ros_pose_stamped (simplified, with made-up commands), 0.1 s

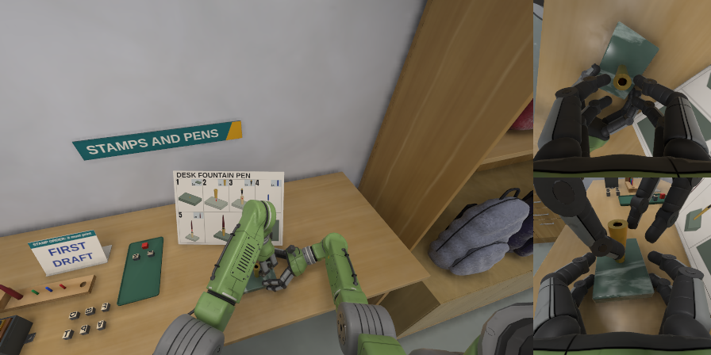R 488 -66 31, -3 93 -37, 100 3 0, 73, tips 18 -45 147, 18 44 147, -18 46 146, -18 -48 146. L 493 -48 84, 0 0 -100, 83 56 0, 31, tips 18 23 147, 18 -24 147, -18 -23 147, -18 23 147. Base. Camera 116 -14 796, 75 -11 -66, -15 -99 0
right_pose: {position: {x: 0.4877, y: -0.0655, z: 0.0312}, orientation: {x: -0.576, y: -0.594, z: -0.392, w: 0.402}}
right_gripper: {position: 0.0728}
right_thumb: {thumb_x: 0.0184, thumb_y: -0.0446, thumb_z: 0.1470}
right_index: {index_x: 0.0184, index_y: 0.0442, index_z: 0.1469}
right_middle: {middle_x: -0.0184, middle_y: 0.0465, middle_z: 0.1464}
right_ring: {ring_x: -0.0184, ring_y: -0.0482, ring_z: 0.1464}
left_pose: {position: {x: 0.4927, y: -0.0481, z: 0.0843}, orientation: {x: -0.469, y: -0.883, z: -0.002, w: 0.001}}
left_gripper: {position: 0.0309}
left_thumb: {thumb_x: 0.0185, thumb_y: 0.0230, thumb_z: 0.1469}
left_index: {index_x: 0.0184, index_y: -0.0239, index_z: 0.1467}
left_middle: {middle_x: -0.0184, middle_y: -0.0231, middle_z: 0.1465}
left_ring: {ring_x: -0.0184, ring_y: 0.0230, ring_z: 0.1465}
base: {forward: 0.0000, left: 0.0000, turn_left: 0.000}

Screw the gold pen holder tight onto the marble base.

right_pose: {position: {x: 0.4859, y: -0.0655, z: 0.0273}, orientation: {x: -0.577, y: -0.595, z: -0.390, w: 0.402}}
right_gripper: {position: 0.0731}
right_thumb: {thumb_x: 0.0184, thumb_y: -0.0444, thumb_z: 0.1470}
right_index: {index_x: 0.0184, index_y: 0.0446, index_z: 0.1470}
right_middle: {middle_x: -0.0184, middle_y: 0.0053, middle_z: 0.1374}
right_ring: {ring_x: -0.0184, ring_y: -0.0056, ring_z: 0.1378}
left_pose: {position: {x: 0.4983, y: -0.0417, z: 0.0834}, orientation: {x: -0.237, y: -0.971, z: -0.003, w: 0.000}}
left_index: {index_x: 0.0184, index_y: -0.0233, index_z: 0.1467}
left_middle: {middle_x: -0.0184, middle_y: -0.0228, middle_z: 0.1463}
left_ring: {ring_x: -0.0184, ring_y: 0.0228, ring_z: 0.1463}
base: {forward: 0.0000, left: -0.0001, turn_left: 0.000}
